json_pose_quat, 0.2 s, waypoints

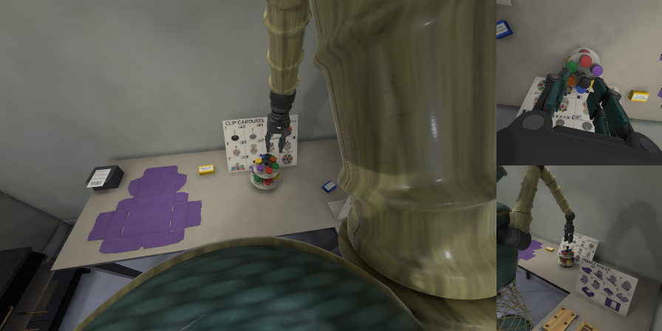R 633 -231 285, 0 0 -100, 20 98 0, 42. Base. Camera 127 -15 781, 64 -13 -76, -19 -98 0
{"arm": {"position": [0.633, -0.231, 0.285], "rotation": [0.000, -0.100, -0.995, -0.002], "gripper": 0.042}, "base": [0.000, 0.000, 0.000]}

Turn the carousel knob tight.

{"arm": {"position": [0.602, -0.257, 0.304], "rotation": [0.002, -0.100, -0.995, -0.002]}}
